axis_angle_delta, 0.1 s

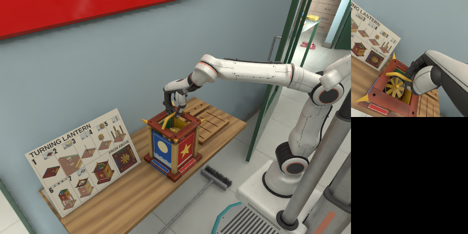R 500 309 300, 2 1 -100, 100 9 2, 7, tips 21 51 176, 33 79 178, 8 80 178, -15 60 80, -31 59 72. Base. Camera -145 899 948, 58 -54 -61, -66 -75 3

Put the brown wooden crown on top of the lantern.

position: 0.1 0.0 -1.0; rotation: 0.92 -0.39 0.04 0.5; gripper: 0.0; thumb: 0.2 1.4 -0.4; index: -0.2 -0.8 -0.3; middle: 0.0 -0.7 -0.3; ring: 0.0 0.0 0.0; little: 0.1 0.0 0.0
base: 0.0 0.0 0.0
